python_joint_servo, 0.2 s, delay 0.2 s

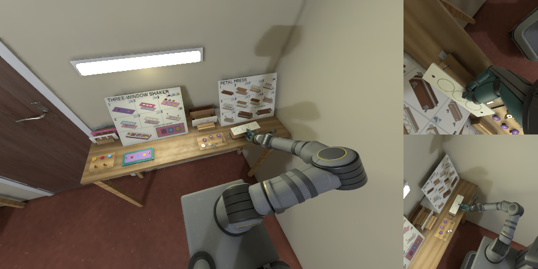R joints 96 58 51 115 54 2 57, 460 -286 880, 99 0 -12, -12 2 -99, 0, tips 13 32 104, 17 43 105, 4 45 105. Torso joints 577. Base. Camera 11 138 1542, 59 -16 -79, -26 -96 0
arm.servo_j([1.678, 1.007, 0.884, 2.005, 0.942, 0.043, 0.997])
arm.gripper.move(0.000)
arm.move_thumb(0.013, 0.032, 0.104)
arm.move_index(0.017, 0.043, 0.105)
arm.move_middle(0.004, 0.045, 0.105)
torso.move(0.577)
base.move(0.000, 0.000, 0.000)

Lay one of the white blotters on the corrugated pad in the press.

arm.servo_j([1.634, 0.997, 0.828, 1.975, 0.971, 0.117, 1.044])
arm.move_thumb(0.016, 0.044, 0.100)
arm.move_index(0.017, 0.040, 0.103)
arm.move_middle(0.003, 0.044, 0.104)
